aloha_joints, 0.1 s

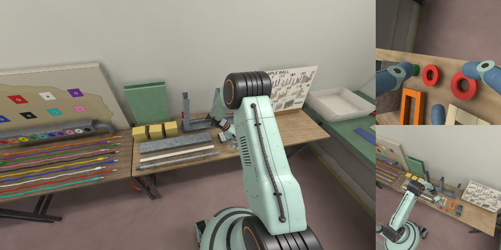R joints 5 52 98 130 -65 153, 402 -218 79, -40 -67 -62, 29 55 -78, 61, tips 0 -39 147, 34 19 147, -33 19 147. Torso joints 311. Base. Head -12 50. Camera 45 194 759, 63 -13 -77, -21 -98 0
[0.094, 0.904, 1.704, 2.261, -1.136, 2.664, 0.43, 0.000, -0.039, 0.147, 0.034, 0.019, 0.147, -0.033, 0.019, 0.147, 0.311, 0.000, 0.000, 0.000, -0.208, 0.874]

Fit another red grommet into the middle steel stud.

[0.103, 0.908, 1.687, 2.283, -1.126, 2.682, 0.44, 0.000, -0.039, 0.147, 0.034, 0.020, 0.147, -0.034, 0.019, 0.146, 0.311, 0.000, 0.000, 0.000, -0.208, 0.874]
